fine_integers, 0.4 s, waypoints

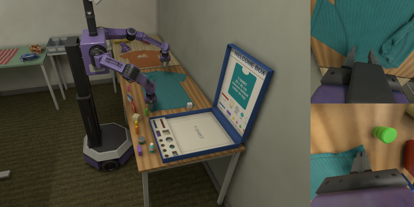R 414 -277 18, 0 1 -100, -100 -2 0, 4. L 661 215 123, 0 0 -100, -100 -2 0, 41. Base. Camera 162 -1588 1056, 17 78 -59, 98 -22 0
41424,-27746,1814,-22402,21937,46,410,66104,21461,12253,-22452,21944,-68,4052,0,0,0

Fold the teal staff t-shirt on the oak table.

42475,-27914,7608,-22438,21974,21,700,66634,21098,12987,-26079,17419,-1404,4052,-2,0,0
